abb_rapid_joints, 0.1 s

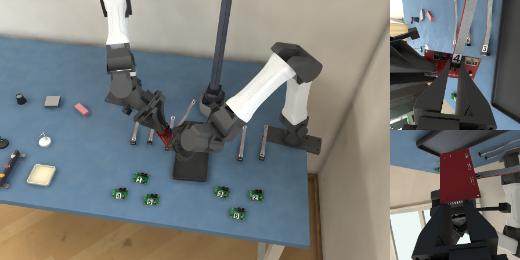R joints 26 -27 135 32 47 -36, 256 -95 138, 13 82 -55, -98 17 2, 19. L joints 42 9 119 13 42 49, 235 -57 115, -19 -83 -53, 8 52 -85, 16. Camera 929 220 1028, -61 -19 -77, -30 95 0
T_ROB_R: MoveAbsJ [26.2,-27.4,134.5,31.8,47.0,-36.4], vmax, fine, tool0;
T_ROB_R: g_MoveTo 18.9;
T_ROB_L: MoveAbsJ [42.1,8.8,119.4,13.4,42.3,48.9], vmax, fine, tool0;
T_ROB_L: g_MoveTo 16.2;

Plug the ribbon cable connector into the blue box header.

T_ROB_R: MoveAbsJ [26.2,-27.4,134.6,31.9,47.1,-36.4], vmax, fine, tool0;
T_ROB_R: g_MoveTo 8.9;
T_ROB_L: MoveAbsJ [42.1,8.8,119.7,13.7,42.3,48.7], vmax, fine, tool0;
T_ROB_L: g_MoveTo 6.2;
